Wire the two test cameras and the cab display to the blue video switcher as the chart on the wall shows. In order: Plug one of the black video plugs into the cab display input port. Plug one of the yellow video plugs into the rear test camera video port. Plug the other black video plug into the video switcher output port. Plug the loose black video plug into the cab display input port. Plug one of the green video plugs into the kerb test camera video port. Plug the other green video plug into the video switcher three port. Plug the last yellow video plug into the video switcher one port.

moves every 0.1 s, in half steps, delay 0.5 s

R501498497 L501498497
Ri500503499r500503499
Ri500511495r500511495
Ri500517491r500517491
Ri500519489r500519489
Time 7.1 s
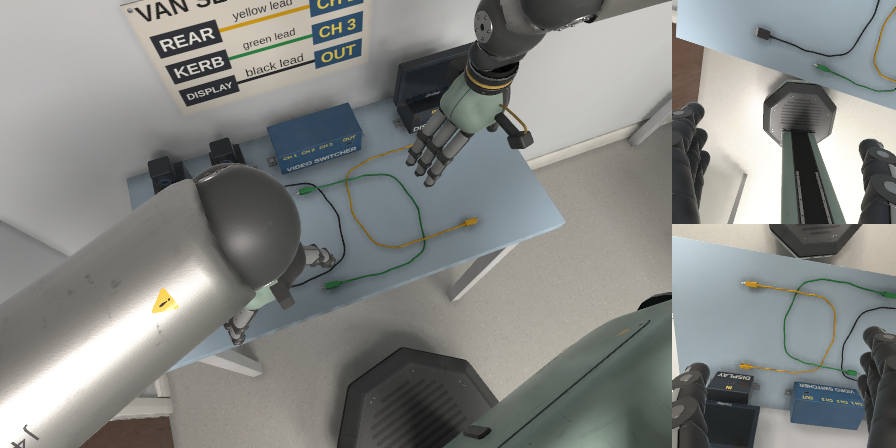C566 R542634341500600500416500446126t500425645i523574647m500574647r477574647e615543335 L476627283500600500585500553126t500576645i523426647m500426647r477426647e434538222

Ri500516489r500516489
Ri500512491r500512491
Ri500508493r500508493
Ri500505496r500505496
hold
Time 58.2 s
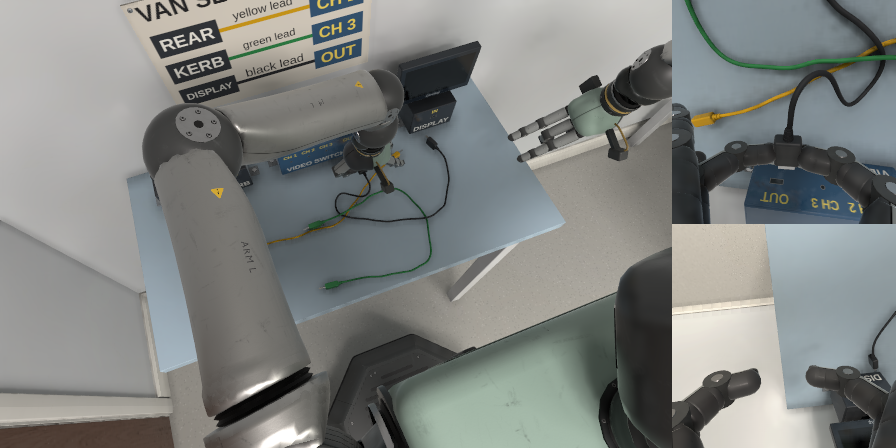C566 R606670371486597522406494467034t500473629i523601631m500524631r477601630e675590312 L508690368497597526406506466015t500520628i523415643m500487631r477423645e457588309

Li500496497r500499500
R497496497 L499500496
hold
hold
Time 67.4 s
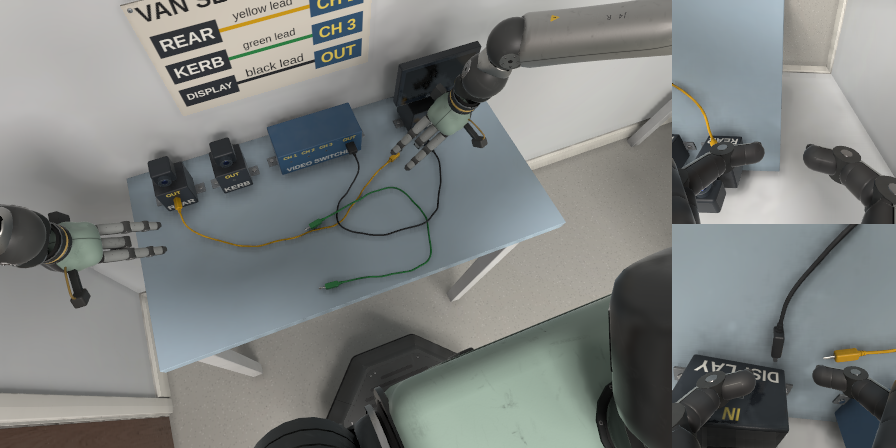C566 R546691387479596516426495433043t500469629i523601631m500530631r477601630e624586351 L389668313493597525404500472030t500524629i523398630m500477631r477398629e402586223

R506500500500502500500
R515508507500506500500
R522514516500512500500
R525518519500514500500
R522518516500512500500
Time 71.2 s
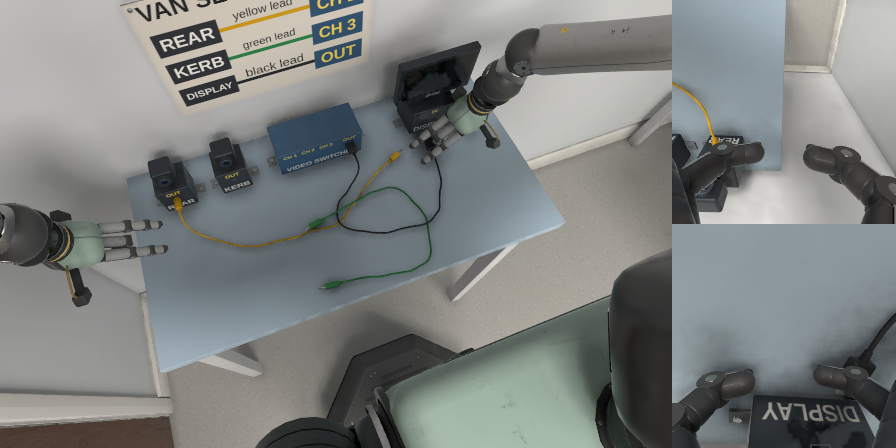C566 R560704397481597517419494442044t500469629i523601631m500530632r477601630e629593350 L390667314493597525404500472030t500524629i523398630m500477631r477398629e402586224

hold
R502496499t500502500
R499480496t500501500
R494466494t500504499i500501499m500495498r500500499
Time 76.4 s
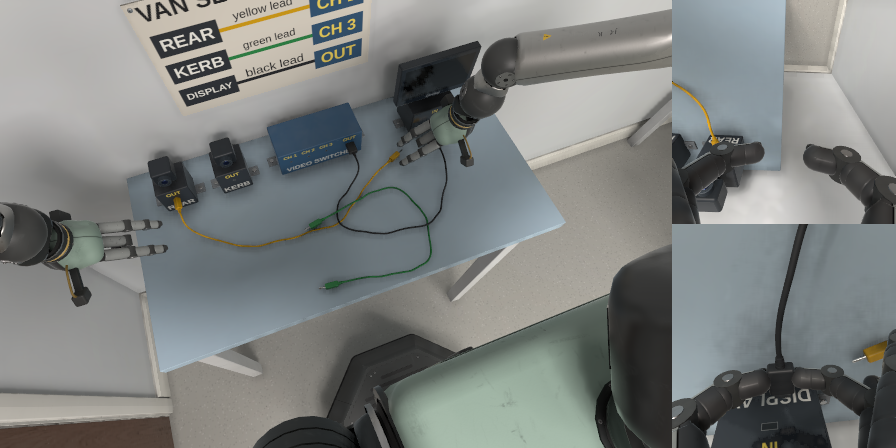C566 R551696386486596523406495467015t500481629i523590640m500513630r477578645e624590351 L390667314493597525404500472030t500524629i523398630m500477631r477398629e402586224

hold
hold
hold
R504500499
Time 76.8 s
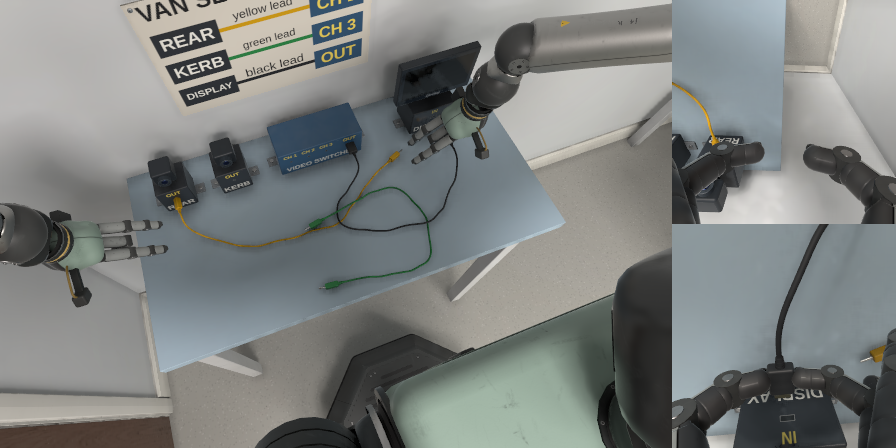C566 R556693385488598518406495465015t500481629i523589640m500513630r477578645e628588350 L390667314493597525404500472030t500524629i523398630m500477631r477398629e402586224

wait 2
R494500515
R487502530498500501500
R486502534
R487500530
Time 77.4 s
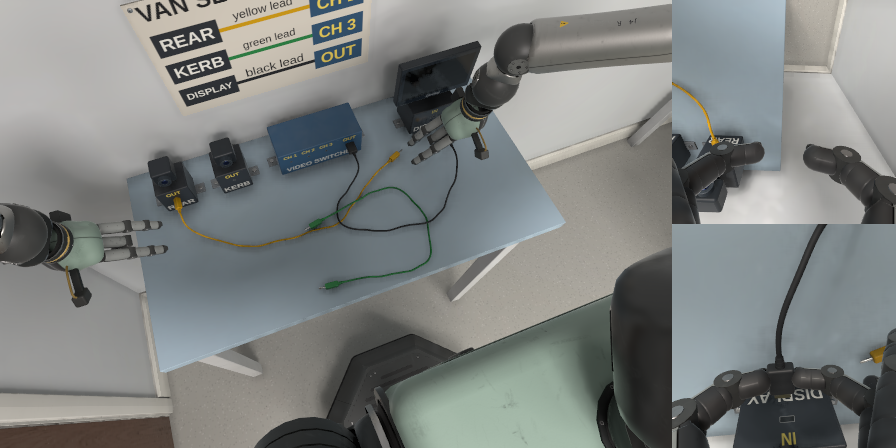C566 R556693385488598518406495465015t500481629i523589640m500513630r477578645e628588350 L390667314493597525404500472030t500524629i523398630m500477631r477398629e402586224

R491498524
R495498516
R501498508500500500500
hold
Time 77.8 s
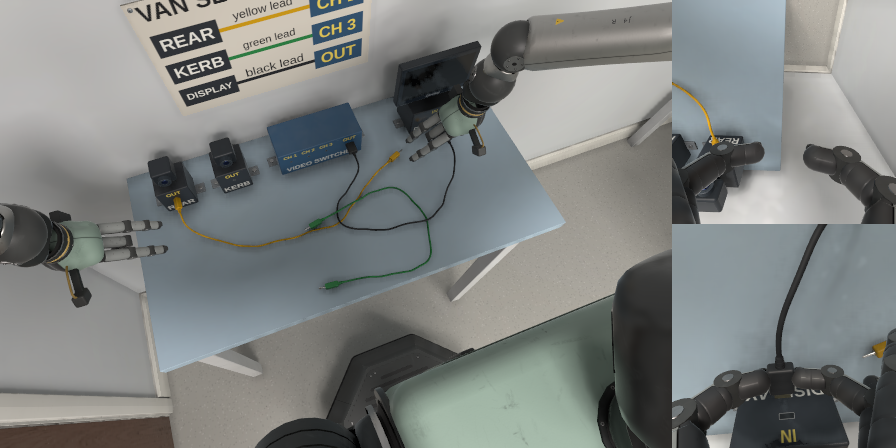C566 R554694388488598517406494465015t500481629i523589640m500513630r477578645e626588351 L390667314493597525404500472030t500524629i523398630m500477631r477398629e402586224

hold
R501500502501500497500
R500500506
R498500507
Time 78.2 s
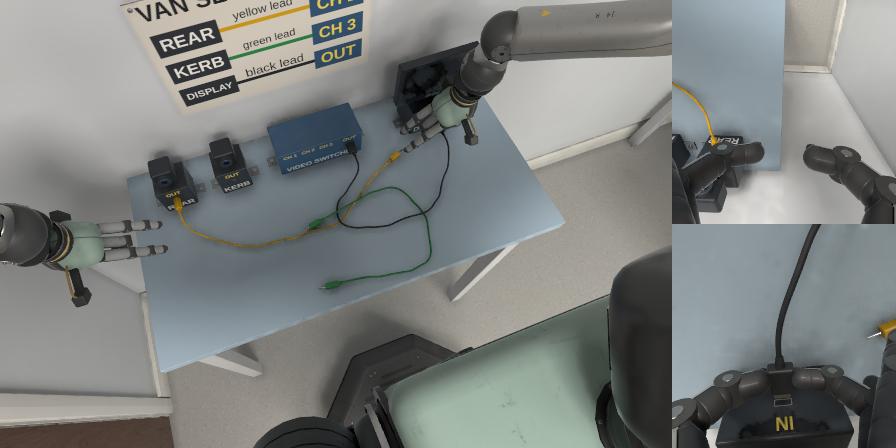C566 R552694394488598517406494465015t500481629i523589640m500513630r477578645e622589352 L390668314493597525404500472030t500524629i523398630m500477631r477398629e402586223

R498500507
R499498509
R501498508
R500498506
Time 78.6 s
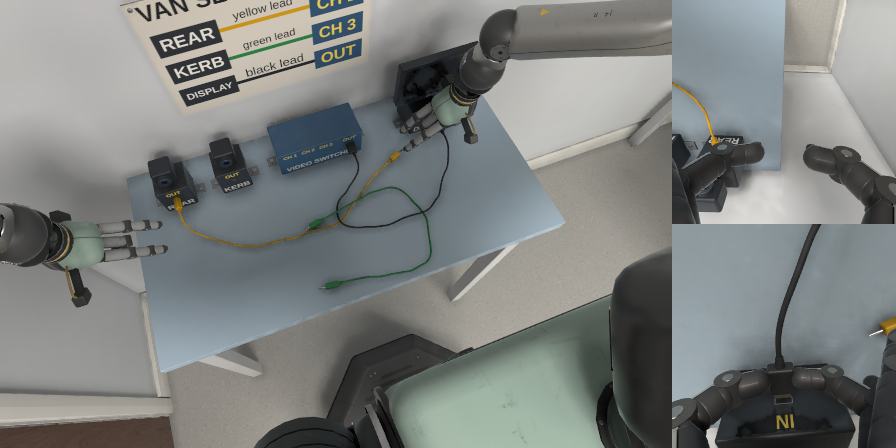C566 R552694394488598517406495465015t500481629i523589640m500513630r477578645e621589352 L390667314493597525404500472030t500524629i523398630m500477631r477398629e402586223

hold
hold
hold
R498496511
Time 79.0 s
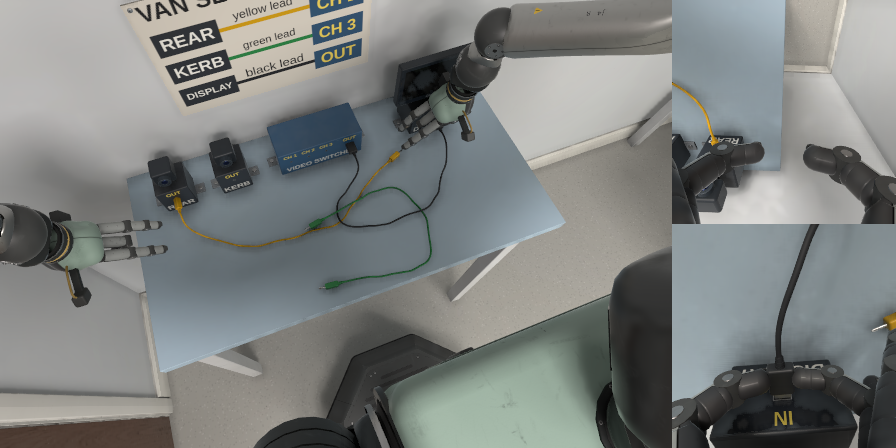C566 R551694396489598517406496465015t500481628i523589640m500513630r477578645e619589352 L390667314493597525404500472030t500524629i523398630m500477631r477398629e402586223

R497496516
R495496521
R493494523e480492503
Re488496502
hold
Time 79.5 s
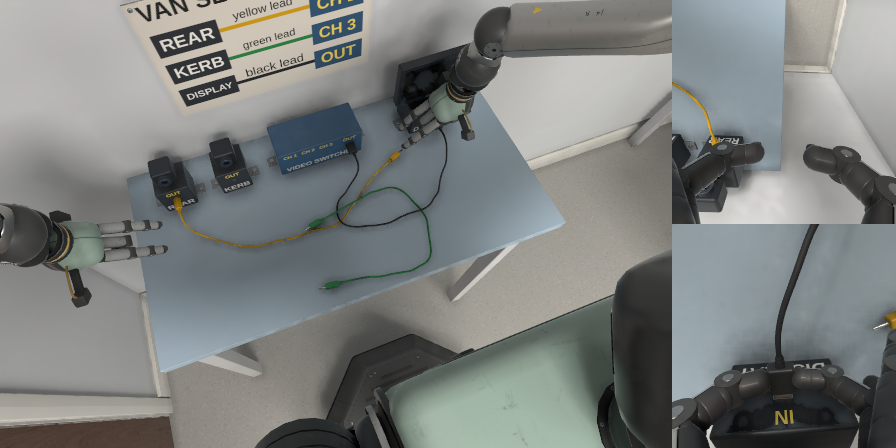C566 R551694396489598517406496465015t500481628i523589640m500513630r477578645e618589352 L390667314493597525404500472030t500524629i523398630m500477631r477398629e402586224

hold
hold
R499496509503500501500
R501498504t500513493m500479487
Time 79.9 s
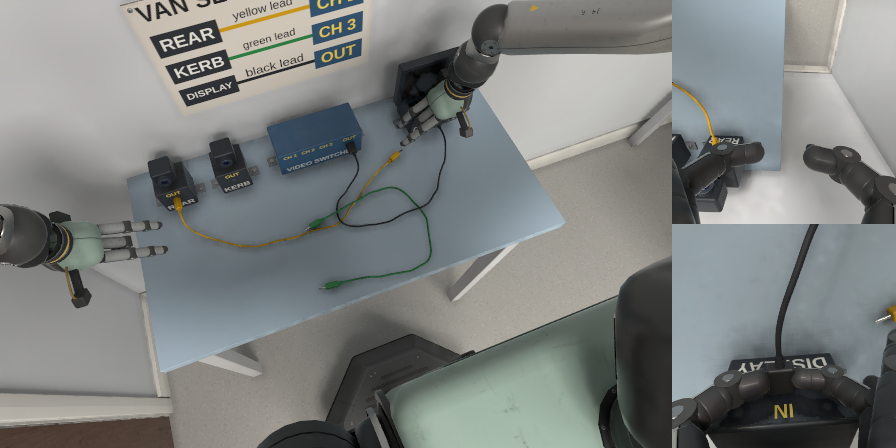C566 R550694398489598516406496465015t500481628i523589640m500514630r477578645e616589353 L390667313493597525404500472030t500524629i523398630m500477631r477398629e402586224

R503498501t500505498m500492497
R503500497t500499500m500499500
Rm500501500
Rt500499500
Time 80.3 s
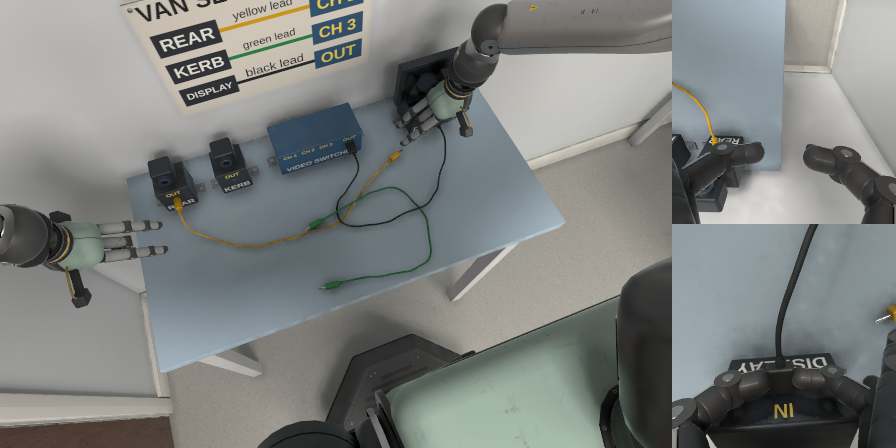C566 R550694398489598516406495465015t500481628i523589640m500514630r477578645e616589353 L390667313493597525404500472030t500524629i523398630m500477631r477398629e402586224

Rt500499500m500501500
Rt500497500i500501499m500503500r500502499
Rt500493501i500505496m500508500r500509495
Rt500494500i500509493r500514493
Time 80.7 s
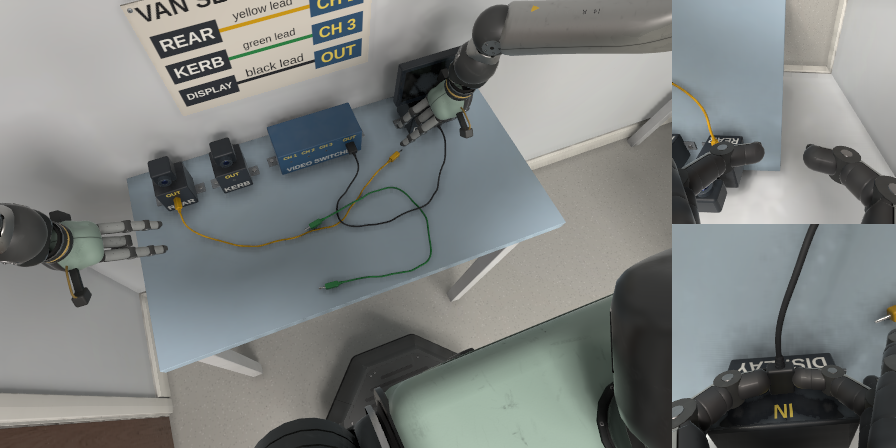C566 R550694398489598517406496465016t500480629i523589640m500514630r477578645e618589353 L390668314493597525404500472030t500524629i523398630m500477631r477398629e402586224

Rt500498500i500509493m500505500r500518489
Rt500501500m500501500r500514491
R502492495i500511491r500510492
R505462484500496500500r500506495
R505430466500490500500i500508493e524456490
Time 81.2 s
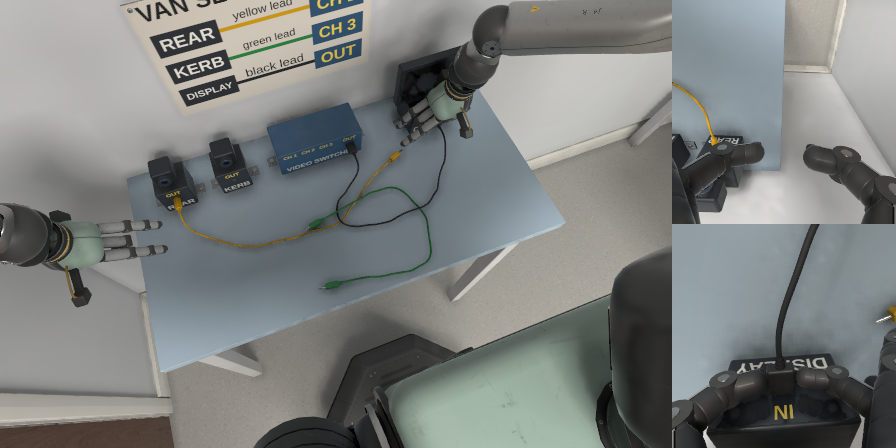C566 R550694398489598517406495465027t500475629i523589640m500520631r477583642e618589353 L390667314493597525404500472030t500524629i523398630m500477631r477398629e402586224

R492420439501476502500
R476434417501464502500t500502500m500498500r500501499
R455462406500456500500t500501500m500498499
R438488401500454500500t500505498i500497503m500492497r500497503
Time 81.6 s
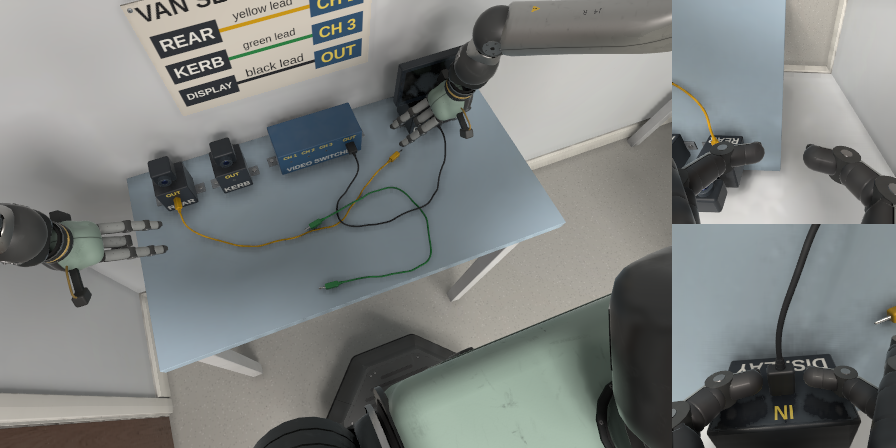C566 R550694398489598517406495465030t500475629i523595636m500523631r477599632e618589353 L390667314493597525404500472030t500524629i523398630m500477631r477398629e402586223

R432504401500456500500t500499500i500501500m500499500r500501500e459494510
R435510402501456502500t500503499i500498502m500495499r500498502e453496510
R434510400501456502500t500500501i500501499m500503502r500501499e446500510
R434510400499456503500e442502509
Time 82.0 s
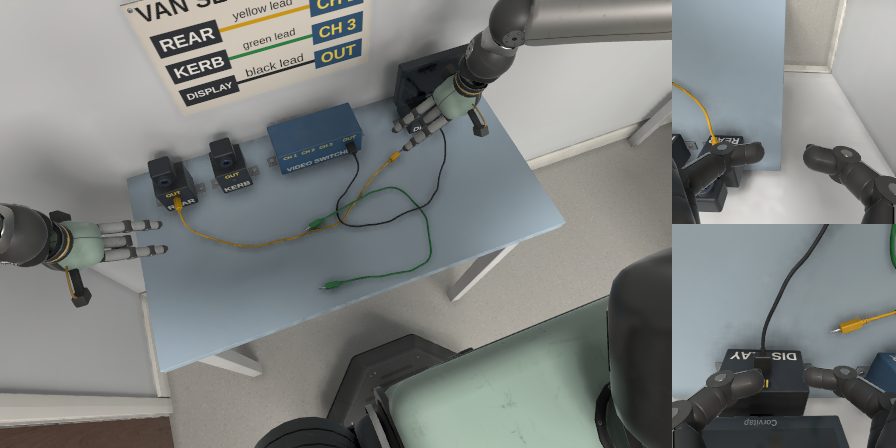C566 R548679386485598516414495450029t500476629i523602630m500522631r477602630e624580350 L390667314493597525404500472030t500524629i523398630m500477631r477398629e402586223

R431508399499456503500m500503501
R432510401501456502500i500502498r500502498
R435510402500456500500
R435510402499456503500
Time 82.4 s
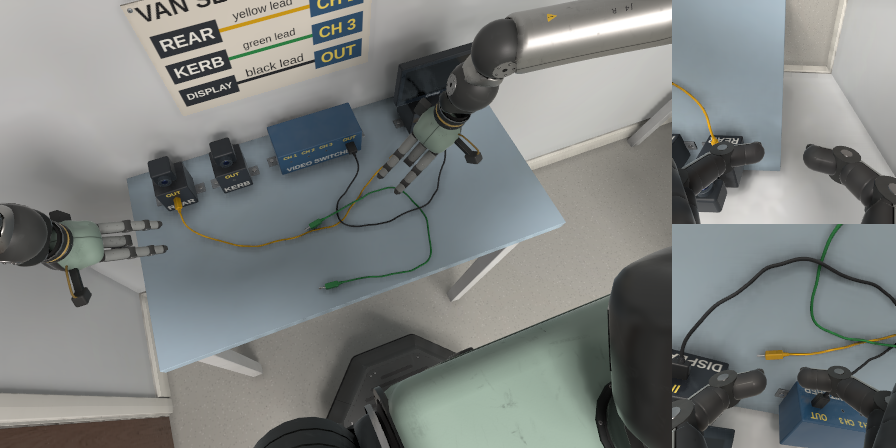C566 R534679364480597511436496424023t500477628i523602630m500518629r477602630e617578351 L389668314493597525404500472030t500524629i523398630m500477631r477398629e402586224

R432510401499456503500e413508494
R433510403501456502500e404506486
R433514404501456502500e402510481
R437522410499458503500
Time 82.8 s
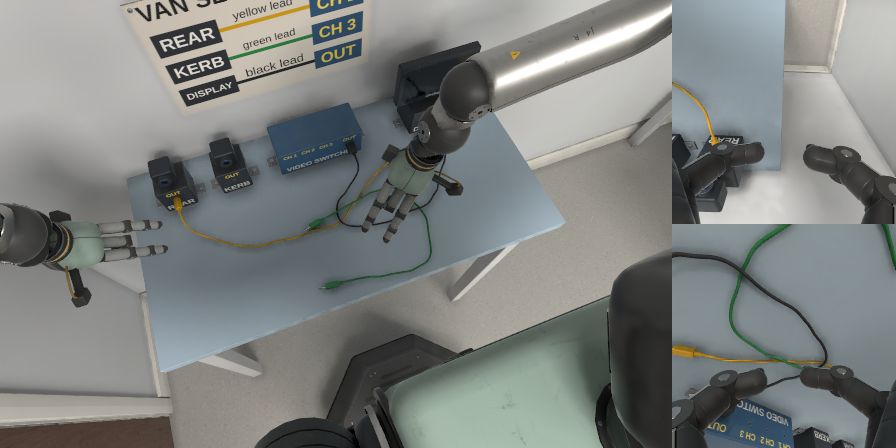C566 R519681342476597504464495407025t500478629i523601631m500520631r477601631e603579353 L390667314493597525404500472030t500524629i523398630m500477631r477398629e402586224

R454534435499466503500
R476544460499476503500
R492530484500488500500
R501508496500496500500
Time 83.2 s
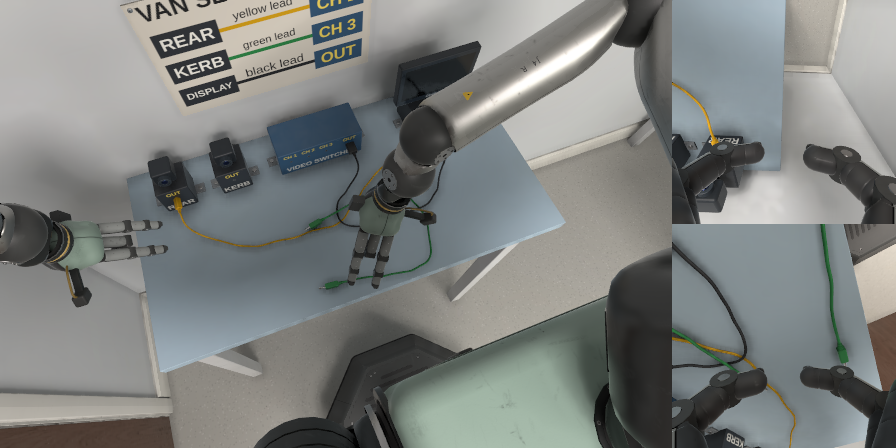C566 R504683321475597496497495400025t500478629i523601631m500520631r477601631e583580352 L390667314493597525404500472030t500524629i523398630m500477631r477398629e402586224

hold
hold
hold
hold
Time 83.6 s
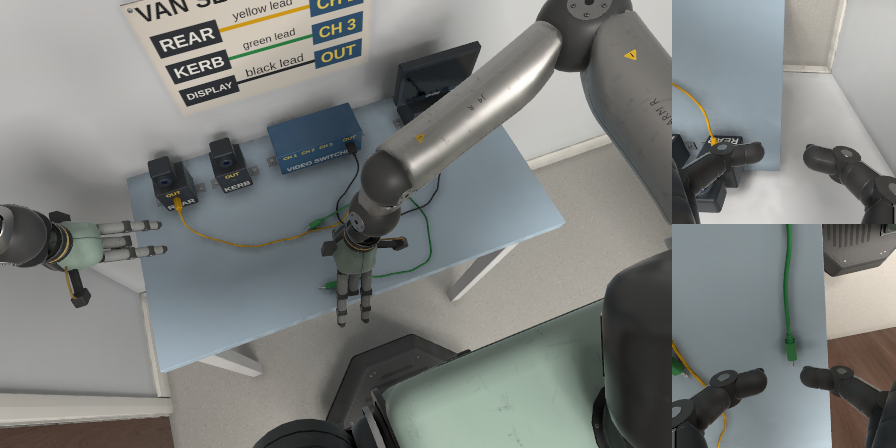C566 R493691305476596489522494403025t500478629i523601631m500520631r477601631e568586348 L389668314493597525404500472030t500524629i523398630m500477631r477398629e402586224

hold
R503498501
hold
hold
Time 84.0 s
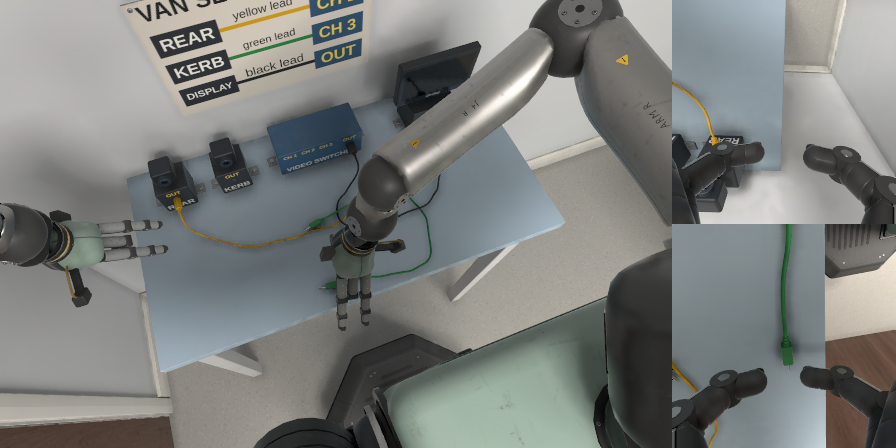C566 R493692305476596489524494403025t500478629i523601631m500520631r477601631e567587348 L390667314493597525404500472030t500524629i523398630m500477631r477398629e402586224

hold
R496520493
R489540487500498500500
R489548487
R494544494
R499534498
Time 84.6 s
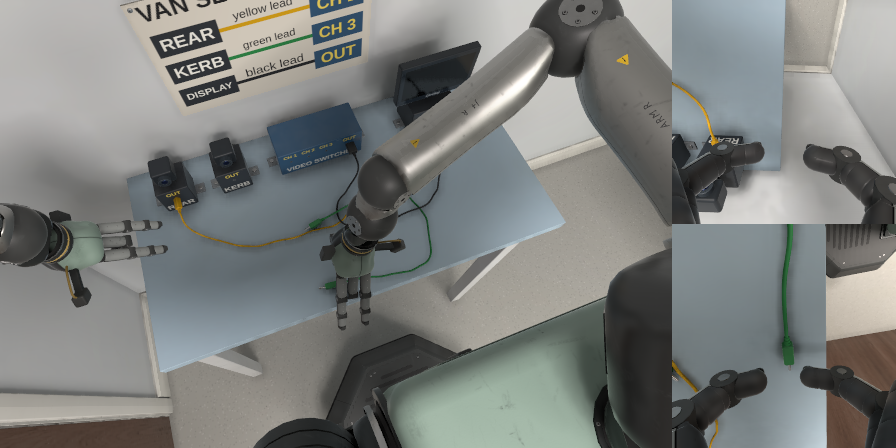C566 R493692305476596488524494403025t500478629i523601631m500520631r477601631e567587348 L390667314493597525404500472030t500524629i523398630m500477631r477398629e402586224

R504520499e492508496
R504510499e495502498
hold
Rt500503501i500502498m500497500r500502498
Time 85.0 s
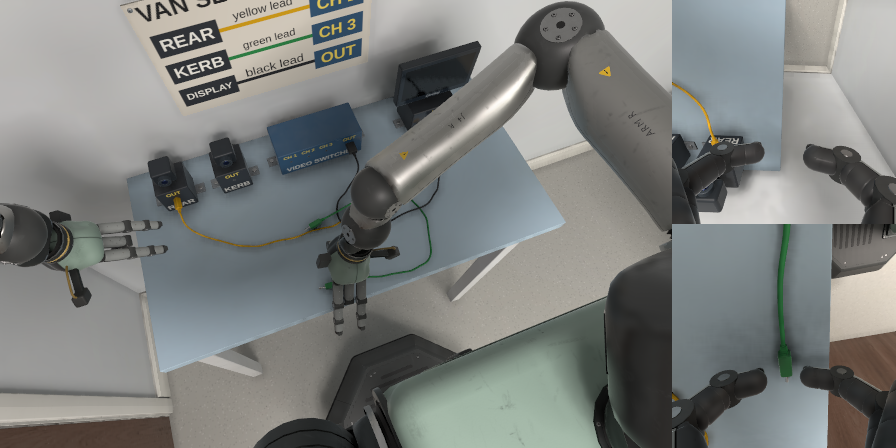C566 R490699303477597488525494403025t500478629i523601631m500520631r477601631e564592347 L390667314493597525404500472030t500524629i523398630m500477631r477398629e402586224

Rt500504501m500495500
hold
R505506496m500496501
Rt500502502m500496501
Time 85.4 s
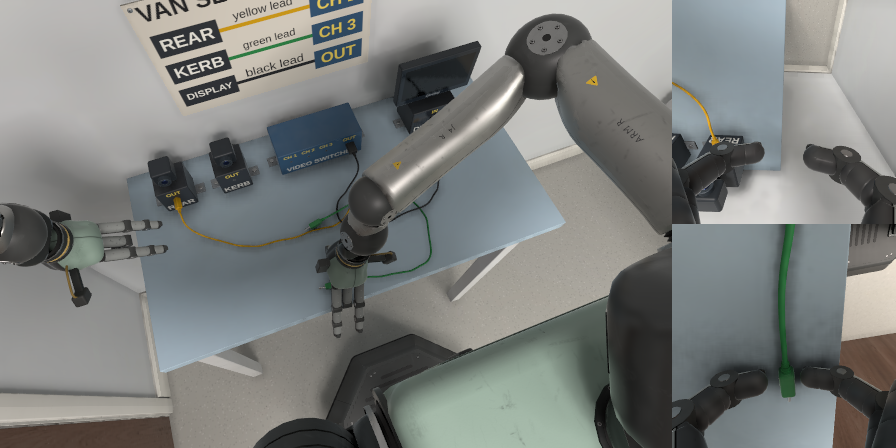C566 R490703303476596489525495403024t500478628i523601631m500520630r477601631e563595346 L390667314493597525404500472030t500524629i523398630m500477631r477398629e402586224

Rt500502502m500496501
Rt500503502m500496501
Rt500503501m500495500
Rt500503501m500495500
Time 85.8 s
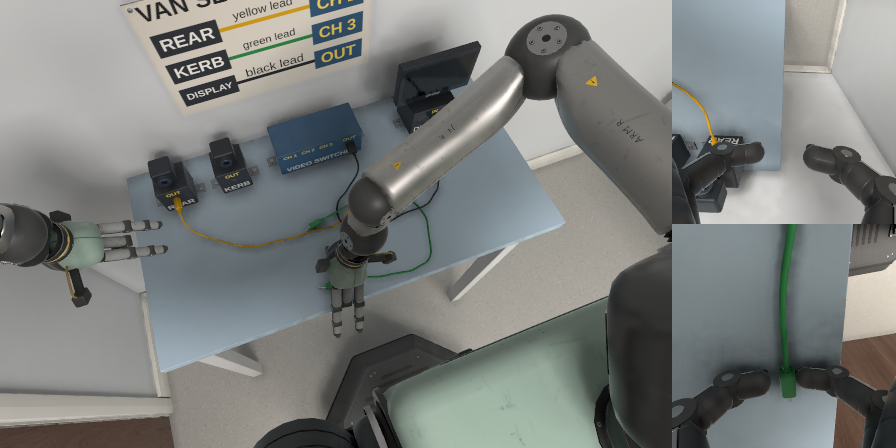C566 R490704303476596489525495403017t500481627i523600631m500516630r477600631e563595346 L390668314493597525404500472030t500524629i523398630m500477631r477398629e402586224

Rt500504498i500501499m500491495r500501499
Rt500510494i500498502m500482487r500498501
Rt500515490i500495504m500475480r500495504
Rt500515491i500493505m500476481r500494505
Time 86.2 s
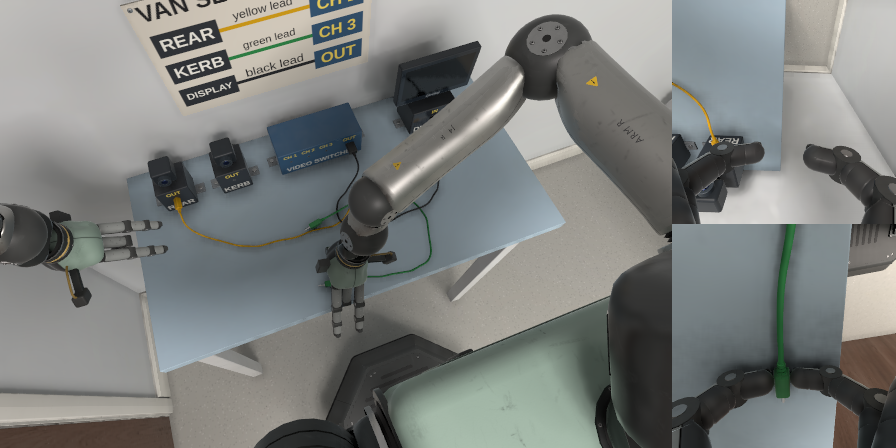C566 R490703303476596489525495403011t500483628i523600631m500512630r477600631e563595346 L390667314493597525404500472030t500524629i523398630m500477631r477398629e402586224

Rt500516491i500493505m500474481r500495503
Ri500493505r500497502
Ri500493504r500498502
Ri500494504r500494503
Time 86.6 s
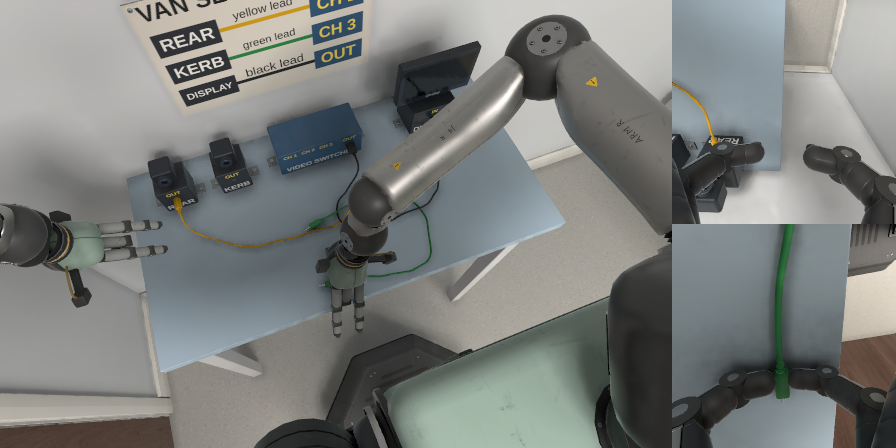C566 R490704303476596489525495403007t500485627i523599632m500509629r477599633e563595346 L390668314493597525404500472030t500524629i523398630m500477631r477398629e402586224

Ri500495503r500497502
Ri500495503r500499500
Ri500497501
hold
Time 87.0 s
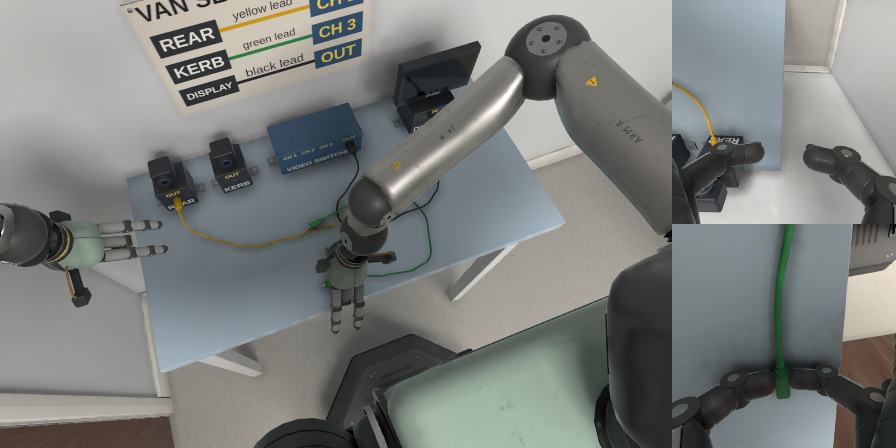C566 R490704303476596489525495403007t500485627i523591638m500510630r477590639e563595346 L390667314493597525404500472030t500524629i523398630m500477631r477398629e402586224

R503486497497506499500i500498501
R503454497491516499500i500496502
R490422508485534499500t500515491m500476481
R472406522477552500500t500511494i500496502m500480486r500504498
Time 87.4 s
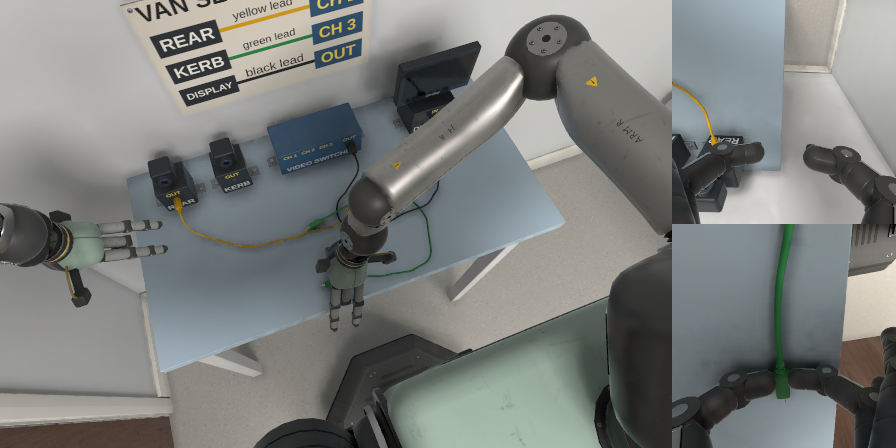C566 R490704303476596489525495403006t500485627i523584643m500509630r477585643e563595346 L390667314493597525404500472030t500524629i523398630m500477631r477398629e402586224

R448420539472562503500t500510495m500482488
R425448558470566506500t500512493m500480485r500504497
R412476570469568509500t500514492m500477483e501534502
R406494572471568514500t500515490i500500499m500475480r500501499e494548500
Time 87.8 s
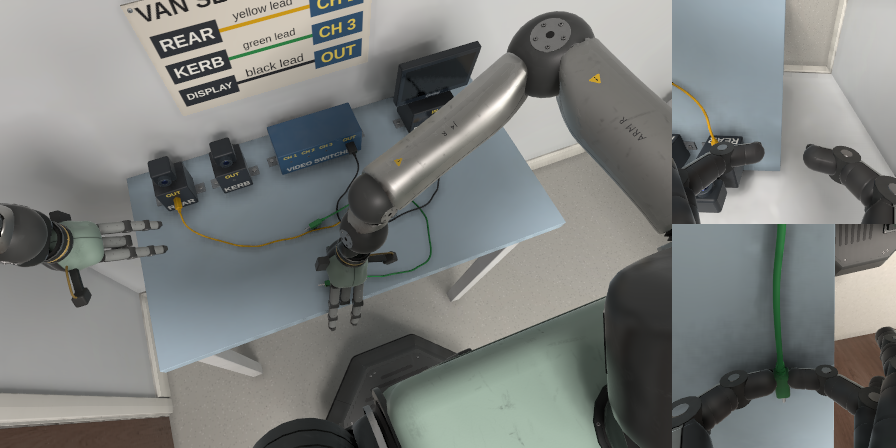C566 R490700303476596487520492402006t500485627i523581644m500509630r477583643e564593347 L389668314493597525404500472030t500524629i523398630m500477631r477398629e402586224

R408500572475566519500t500516490m500474479r500497502e496554495 Le501496504
R408500570476566523500r500495502e489558493
R412508570479566524500r500496502
R418524570482566527500
